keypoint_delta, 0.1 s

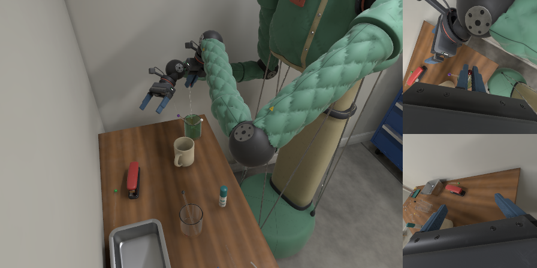R -207 743 936, -48 43 -77, -69 35 63, 110. L -46 665 1004, -41 91 7, 78 31 54, 9. Camera 852, 0 69 73, 100 -1 0

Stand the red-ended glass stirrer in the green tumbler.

R500500499501500501500499501 L506535488490496497504501507
